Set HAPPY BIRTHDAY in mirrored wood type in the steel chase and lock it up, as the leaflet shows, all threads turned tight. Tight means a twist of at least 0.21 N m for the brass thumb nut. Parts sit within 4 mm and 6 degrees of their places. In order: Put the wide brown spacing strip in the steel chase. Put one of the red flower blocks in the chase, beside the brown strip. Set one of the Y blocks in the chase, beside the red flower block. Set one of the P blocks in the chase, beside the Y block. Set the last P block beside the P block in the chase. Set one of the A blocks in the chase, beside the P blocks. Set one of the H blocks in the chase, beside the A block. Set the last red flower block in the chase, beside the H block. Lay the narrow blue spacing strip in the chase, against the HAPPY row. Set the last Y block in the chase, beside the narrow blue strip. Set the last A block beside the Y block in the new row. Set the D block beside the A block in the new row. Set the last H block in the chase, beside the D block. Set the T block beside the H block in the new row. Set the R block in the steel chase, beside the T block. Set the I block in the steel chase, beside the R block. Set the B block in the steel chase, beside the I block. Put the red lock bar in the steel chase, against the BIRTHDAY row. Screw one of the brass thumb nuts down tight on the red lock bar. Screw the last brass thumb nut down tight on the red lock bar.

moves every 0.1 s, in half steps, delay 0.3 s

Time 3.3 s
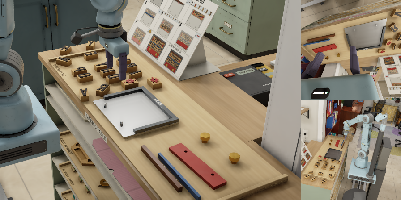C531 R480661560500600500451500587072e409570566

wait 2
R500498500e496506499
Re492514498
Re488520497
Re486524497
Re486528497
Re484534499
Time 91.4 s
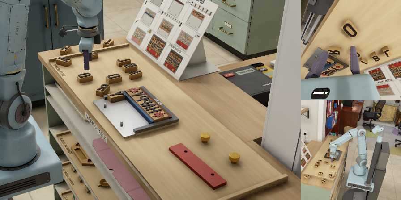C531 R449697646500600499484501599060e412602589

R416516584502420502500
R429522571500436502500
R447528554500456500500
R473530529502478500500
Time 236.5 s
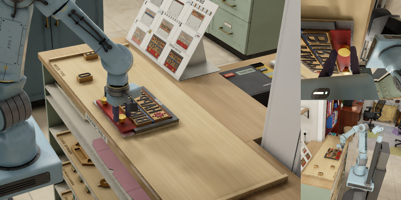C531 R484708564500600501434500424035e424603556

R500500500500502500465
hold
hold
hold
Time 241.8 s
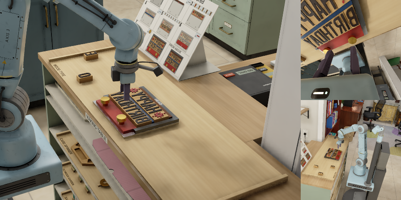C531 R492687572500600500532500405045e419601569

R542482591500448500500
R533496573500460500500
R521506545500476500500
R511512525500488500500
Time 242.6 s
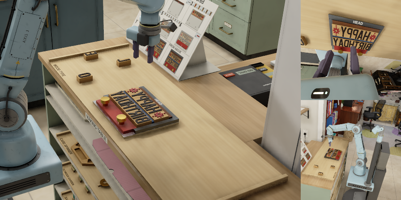C531 R506678603500600500580500440045e432605576

hold
hold
hold
hold
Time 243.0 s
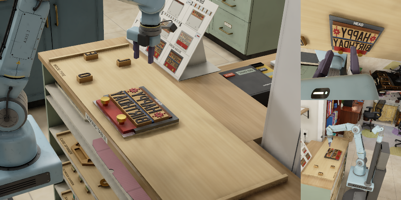C531 R506678603500600500581500441045e433605576

hold
hold
hold
hold
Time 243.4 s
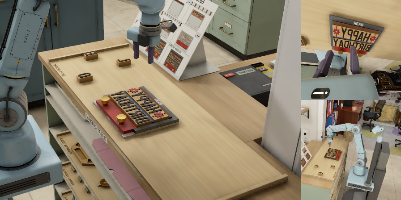C531 R506678603500600500581500441045e433605576

hold
hold
hold
hold
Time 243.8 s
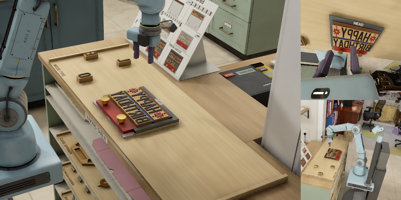C531 R506678603500600500581500441045e433605576

done
